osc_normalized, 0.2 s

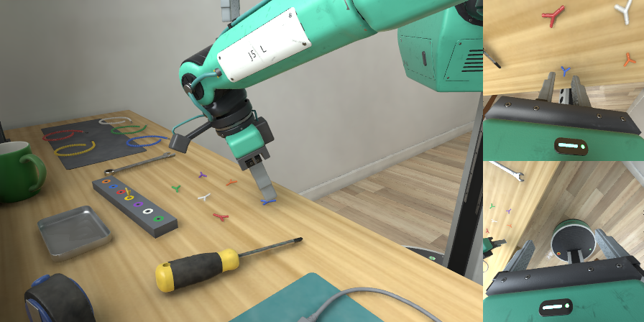R 577 25 309, 0 0 -100, 0 -100 0, 110. L 466 380 30, -36 -13 -93, 35 -94 0, 30. Camera 417 891 286, 16 -91 -37, -99 -16 -4

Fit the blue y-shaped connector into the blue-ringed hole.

[0.000, 0.000, 0.000, 0.000, 0.000, 0.000, -1.00, 0.008, -0.001, -0.043, -0.001, 0.001, 0.035, 0.46]
